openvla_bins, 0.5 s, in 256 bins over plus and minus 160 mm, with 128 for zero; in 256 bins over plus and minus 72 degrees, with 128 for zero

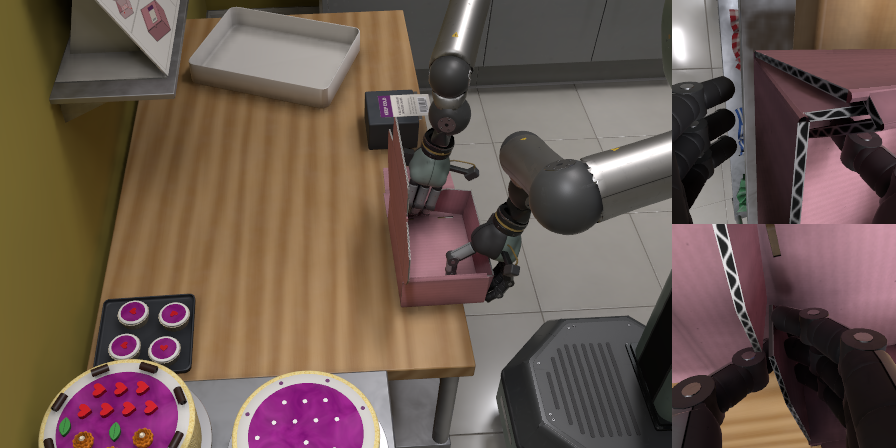R 156 -38 1598, -22 69 69, -7 69 -72, 0, tips 0 -8 143, 23 1 146, 0 7 146, -23 12 147. L 253 110 1503, -36 73 59, -93 -24 -28, 64, tips 0 40 144, 23 -41 147, 0 -41 147, -23 -41 146. Base. Camera 1992, -2 -69 -73

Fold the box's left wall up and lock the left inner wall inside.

127 126 118 128 128 128 0 128 128 128 128 128 128 128 128 128 128 128 128 128 128 128 128 128 128 141 128 129 128 128 128 128 128 128 128 128 128 128 128 128 128
